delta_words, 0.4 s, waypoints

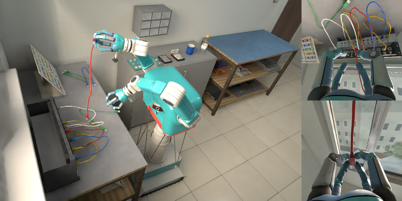R -179 462 897, -96 -18 -20, 27 -70 -66, 16, tips 0 -14 122, 16 0 122, 0 16 121, -13 0 122. L -114 894 950, -69 71 -14, 64 51 -57, 36, tips 0 24 123, 25 0 123, 0 -25 123, -25 0 123. Base. Camera 1164, 10 66 75, 99 -14 0

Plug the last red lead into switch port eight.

R right 0 close 15t501520487i464506469m504466475r533506472 L close 1t500500500i500500500m500501500r501500500
